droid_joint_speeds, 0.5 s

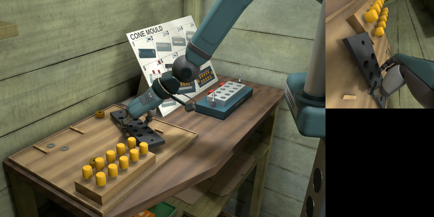R joints -95 46 103 -16 -45, 22 630 41, 40 32 -86, -63 78 0, 37, tips 16 11 125, 16 82 126, 6 44 64. Torso joints 624. Base. Camera -807 411 515, 89 15 -44, 17 -99 1

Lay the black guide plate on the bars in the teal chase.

[0.00, -0.08, 0.02, 0.05, 0.00, 0.77, 0.000, 0.000, 0.000, 0.000, 0.000, 0.000, 0.000, 0.002, -0.001, 0.000, 0.000, 0.000, 0.000]
